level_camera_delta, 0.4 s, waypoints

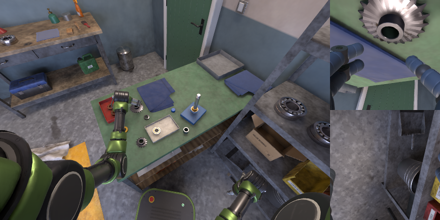R 433 920 120, 32 91 28, 69 -42 58, 126, tips 0 -75 146, 12 74 147, -12 74 147. L -216 750 619, 37 82 44, -87 13 48, 53, tips 0 36 145, 12 -35 147, -12 -35 147. Base. Camera 1642, 0 81 59, 100 0 0

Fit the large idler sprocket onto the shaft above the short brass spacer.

R500500500i500500500m500500500 L502546500500500500501t500500500i500500500m500501500 B500500500
